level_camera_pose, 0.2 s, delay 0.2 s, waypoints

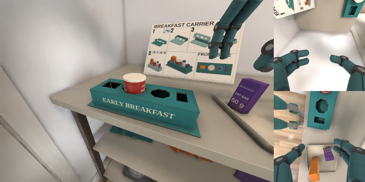R 178 19 173, -2 100 2, 13 -2 99, 76, tips 0 -48 145, 12 46 147, -12 46 146. L -24 -265 411, -43 82 38, -44 18 -88, 49, tips 0 34 131, 12 -32 132, -12 -33 132. Base. Head 20 28. Camera 170, 0 47 88, 100 0 0
R544505293498600502513498599076t500500500i500500500m500500500 L494434353457582538456518412049t500500500i500500500m500500500 B500500500 E500500

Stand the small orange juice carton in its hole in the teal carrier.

R583507281499600503494497600077 L494434353457582538456518412050t500500501m500500499 E501500
